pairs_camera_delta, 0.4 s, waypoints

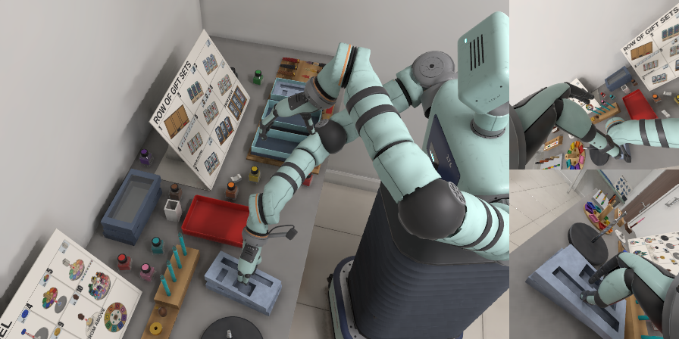R -13 272 1161, 0 61 79, -49 69 -53, 8, tips 13 24 105, 13 54 106, 5 36 62. L 70 -79 952, 1 61 79, 100 -4 2, 81, tips 13 10 103, 18 -89 104, 3 -90 105. Base. Camera 1142, 0 -61 -79

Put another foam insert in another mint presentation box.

R: position x=+0 y=+5 z=+7 rotation rx=+0.0 ry=+0.0 rz=+0.1 grip=+1 thumb thumb_x=+0 thumb_y=+0 thumb_z=+0 index index_x=+0 index_y=-1 index_z=+0 middle middle_x=+0 middle_y=+0 middle_z=+0 | L: position x=+0 y=+0 z=+0 rotation rx=-0.1 ry=+0.0 rz=+0.0 | base forward=+0 left=+0 turn_left=+0.0
